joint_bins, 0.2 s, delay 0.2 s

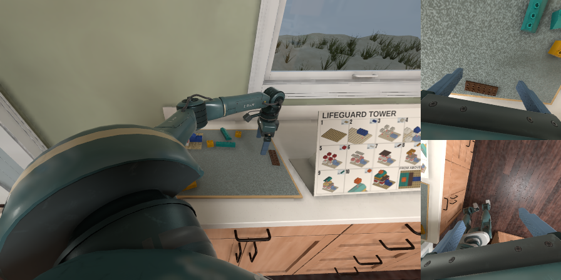R joints -16 143 44 84 -39 106 -150, 384 -272 465, 0 0 -100, 0 -100 0, 110. L joints 74 50 -70 66 -102 93 156, 551 400 78, -1 0 -100, 62 78 0, 110. Torso joints 456. Base. Head 57 37. Camera 76 73 498, 43 67 -60, 84 -54 0

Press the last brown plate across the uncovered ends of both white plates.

128 128 128 128 128 128 128 255 129 119 127 117 126 126 127 255 128 128 128 128 128 128
